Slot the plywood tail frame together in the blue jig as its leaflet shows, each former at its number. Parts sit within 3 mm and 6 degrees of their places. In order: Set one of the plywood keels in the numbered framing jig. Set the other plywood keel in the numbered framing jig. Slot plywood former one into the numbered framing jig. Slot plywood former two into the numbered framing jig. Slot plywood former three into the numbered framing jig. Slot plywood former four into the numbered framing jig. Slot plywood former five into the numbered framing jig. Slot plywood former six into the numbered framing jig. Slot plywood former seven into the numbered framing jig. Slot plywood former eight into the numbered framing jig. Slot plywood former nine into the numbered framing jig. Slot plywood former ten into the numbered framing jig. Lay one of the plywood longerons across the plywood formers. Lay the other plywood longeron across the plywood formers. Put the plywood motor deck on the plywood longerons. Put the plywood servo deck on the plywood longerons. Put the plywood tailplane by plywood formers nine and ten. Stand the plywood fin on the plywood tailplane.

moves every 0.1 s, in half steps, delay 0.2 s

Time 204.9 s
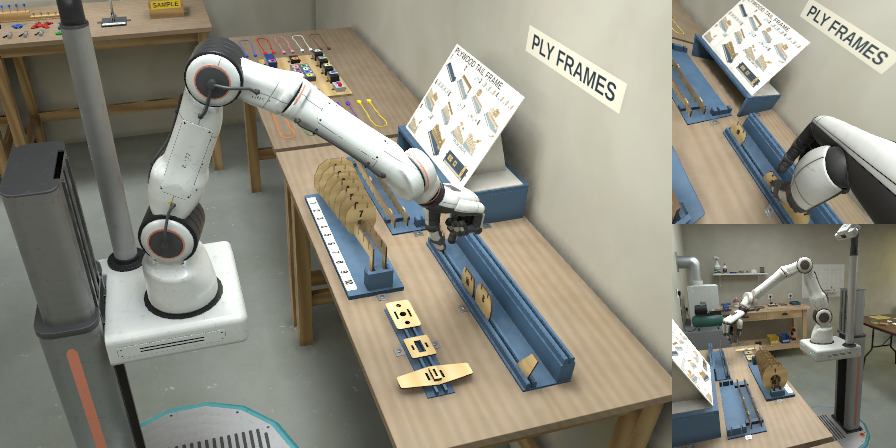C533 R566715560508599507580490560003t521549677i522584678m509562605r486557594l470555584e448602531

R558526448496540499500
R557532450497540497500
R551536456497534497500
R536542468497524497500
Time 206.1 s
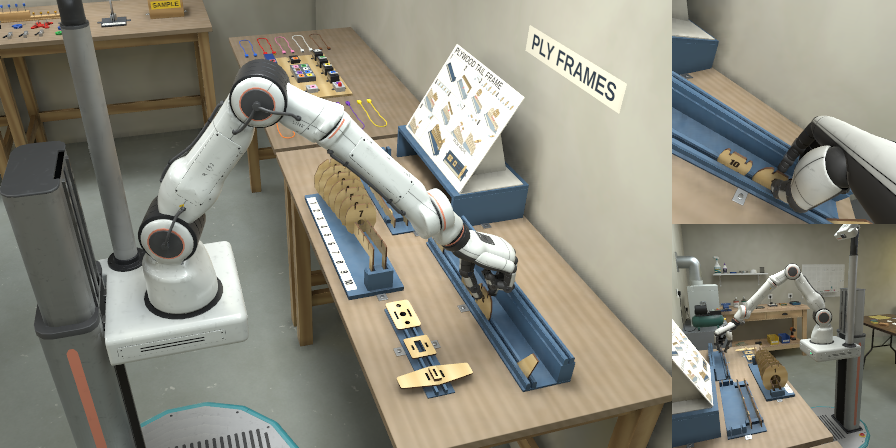C533 R586736542510599502598490519003t521549677i522584678m509562605r486557594l470555584e467612530

hold
hold
hold
R497498501
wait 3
Rt500505500i500496500
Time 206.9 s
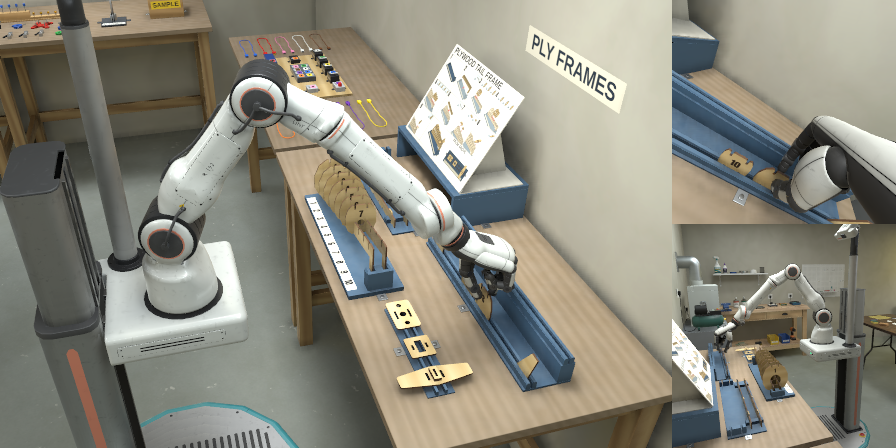C533 R586736542510599502598490519003t521549677i522584678m509562605r486557594l470555584e467612530

Ri500495500
Rt500505500i500495500
Rt500505500i501495500
Rt500505500i501495500
Rt500503500i501495500
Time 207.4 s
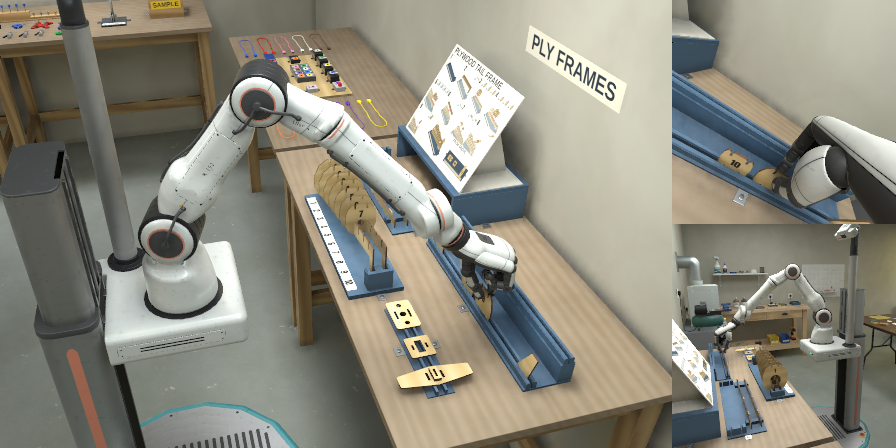C533 R586736542510599502598490519000t521554677i523579678m509562605r486557594l470555584e467612530

Rt501505498i501495498m500500499r500500499
Rt501510496i501489495m500500495r500500496l500501497
Rt501515494i502485494l501501496
Rm500500495r500500496
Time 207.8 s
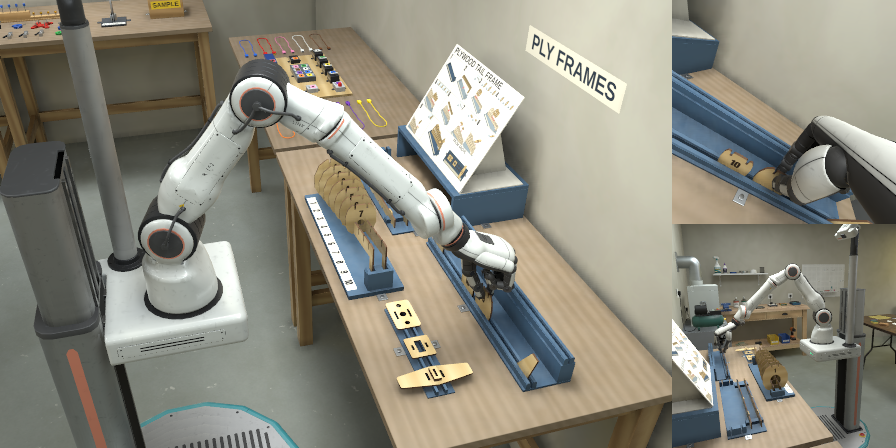C533 R586736542510599502598490519000t521555677i523577679m509562605r486557594l470555584e467612530

R500494500t502514495m500500496r500500496l501501496
R498484499m500500496r500500496
R498474499m500500496r500500496l500501497
R498468499m500500496r499501496l500501497
